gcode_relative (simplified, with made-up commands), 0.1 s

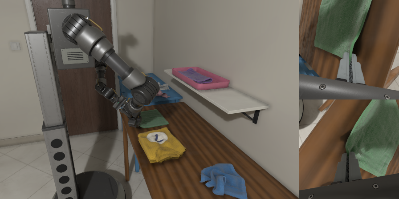R 384 -71 42, 37 45 -81, 53 61 59, 3. L 391 169 41, 68 -32 -66, -69 4 -73, 3. Base. Camera 27 -1169 699, 35 86 -38, 93 -37 1

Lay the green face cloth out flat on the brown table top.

T1 G91 G1 X-1.0 Y1.0 Z0.1 A0.0 B0.0 C0.0 S3.4
T2 G91 G1 X0.3 Y0.2 Z-0.3 A0.0 B-0.2 C-0.3 S3.3
